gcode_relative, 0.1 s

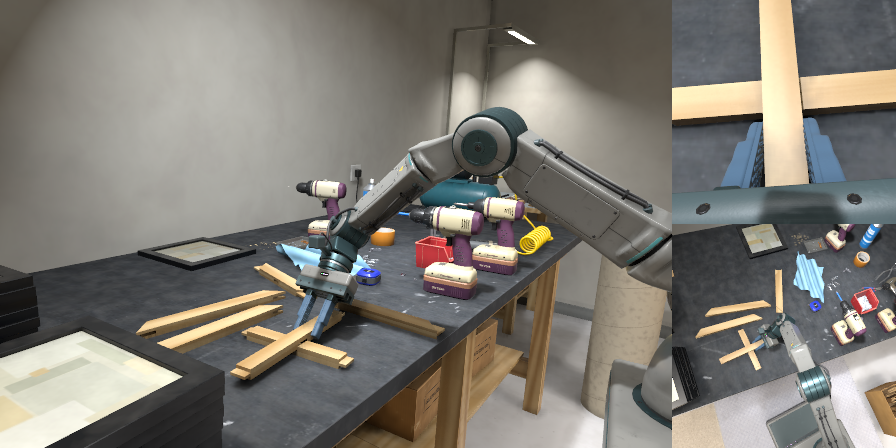R 671 85 28, 1 66 -75, 100 1 2, 30. Base. Camera 201 787 402, 50 -84 -20, -86 -52 3

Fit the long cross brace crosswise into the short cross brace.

G91 G1 X0.2 Y0.3 Z-2.6 A0.0 B0.0 C0.0 S0.0
